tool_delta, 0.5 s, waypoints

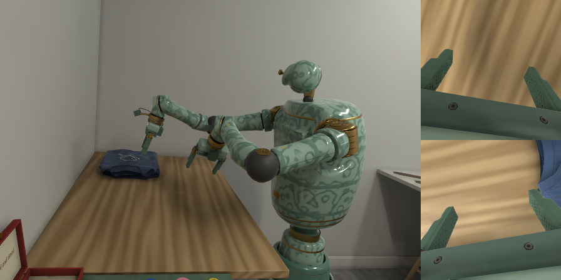R -249 335 1365, -28 96 -5, -18 0 98, 100. L 5 349 1213, -31 88 37, 94 22 28, 100. Base. Camera 1319, 2 19 98, 99 -11 0

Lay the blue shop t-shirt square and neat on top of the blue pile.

done
